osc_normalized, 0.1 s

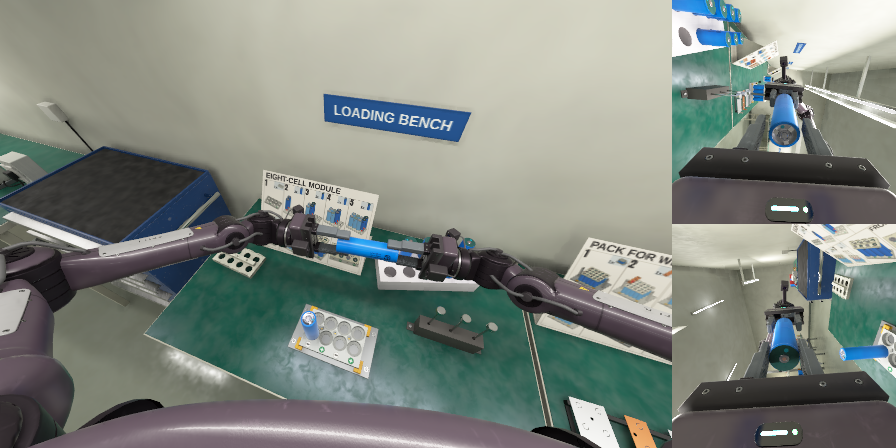R 426 -105 321, 17 99 0, 0 0 -100, 39. L 444 0 320, -17 -99 1, 0 1 100, 52. Base. Camera 135 3 739, 66 4 -75, 5 -100 0

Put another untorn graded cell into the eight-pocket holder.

[0.000, 0.000, 0.000, 0.000, 0.000, 0.000, 0.46, 0.000, 0.000, 0.000, 0.000, 0.000, 0.000, 0.78, 0.000, 0.000, 0.000]
